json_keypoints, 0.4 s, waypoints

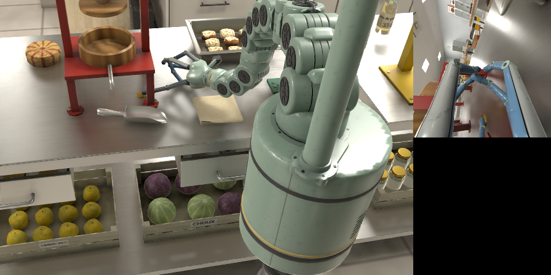R 661 -347 943, 96 -15 -24, -9 65 -76, 103, tips 0 -16 192, 15 -5 192, -11 -15 171, -82 113 169, -15 -5 192. Camera -188 808 1898, 37 -64 -67, -84 -54 5
{"arm": {"points": [545.6, -328.8, 971.5, 665.9, -387.4, 989.3, 655.4, -307.2, 896.0], "thumb": [0.0, -15.6, 191.6], "index": [15.0, -4.9, 191.6], "middle": [-10.9, -15.1, 170.5], "ring": [-82.1, 112.9, 169.5], "little": [-15.0, -4.9, 191.6]}}

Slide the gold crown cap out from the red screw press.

{"arm": {"points": [546.1, -328.0, 973.5, 666.7, -388.5, 994.3, 655.6, -305.1, 895.3], "thumb": [0.0, -15.7, 191.0], "index": [15.1, -5.2, 192.0], "middle": [-10.8, -15.1, 170.5], "ring": [-87.8, 122.0, 160.7], "little": [-15.1, -5.2, 192.0]}}
